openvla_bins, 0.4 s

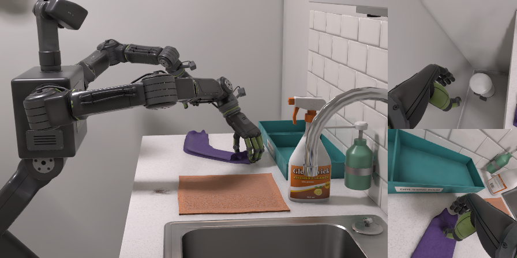R 167 81 1680, -4 93 36, 80 24 -55, 52, tips 15 13 124, 21 80 126, 4 80 125, -12 81 121, -28 83 109. L -11 -98 2099, 2 97 26, -66 20 -73, 44, tips 15 -18 124, 21 -76 125, 4 -77 125, -12 -77 121, -28 -79 109. Base. Camera 1438, -2 -97 -25

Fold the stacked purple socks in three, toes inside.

128 132 130 128 128 128 137 128 128 128 128 128 128 128 128 128 128 128 128 128 128 128 128 128 128 128 128 128 118 128 128 128 128 128 128 128 128 128 128 128 128 128 128 128 128 128 128
